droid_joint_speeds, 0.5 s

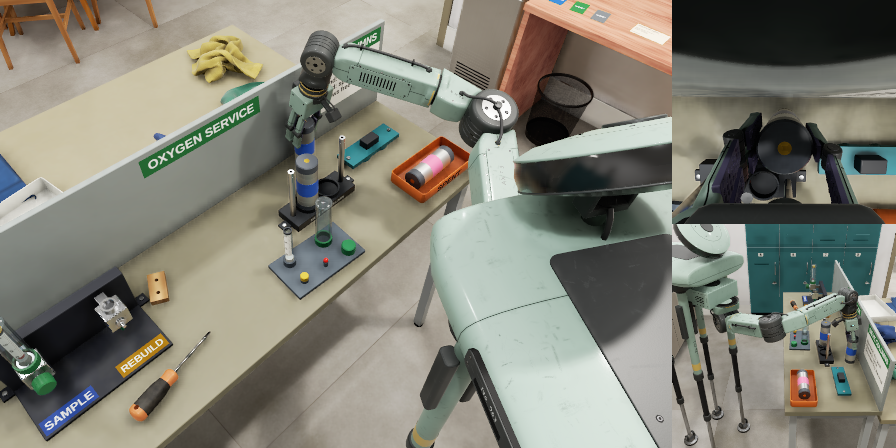R joints 21 106 -83 82 98 -88 30, 796 238 109, 19 12 -97, 54 -84 0, 53. Torso joints 611. Base. Camera -168 407 961, 61 -16 -78, -23 -97 3

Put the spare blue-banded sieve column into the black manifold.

[0.00, 0.00, 0.00, 0.00, 0.00, 0.00, 0.00, 0.67, 0.000, 0.000, 0.000, 0.000]
